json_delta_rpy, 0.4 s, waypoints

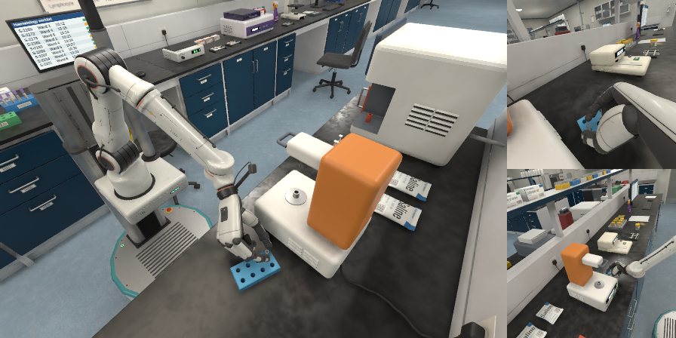R 718 80 47, 66 23 -71, 33 -94 0, 8, tips 21 45 177, 30 87 178, 2 62 106, -14 57 94, -30 55 85. Camera 921 -194 703, -48 55 -68, 77 64 -2

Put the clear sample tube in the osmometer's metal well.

{"arm": {"position": {"x": -0.8, "y": -0.7, "z": 0.1}, "grip": 0.03, "thumb": {"thumb_x": 0.0, "thumb_y": 5.0, "thumb_z": 0.0}, "index": {"index_x": -0.4, "index_y": 2.6, "index_z": 0.1}, "middle": {"middle_x": -1.0, "middle_y": 0.0, "middle_z": 0.0}, "little": {"little_x": 0.4, "little_y": 0.0, "little_z": 0.2}}}
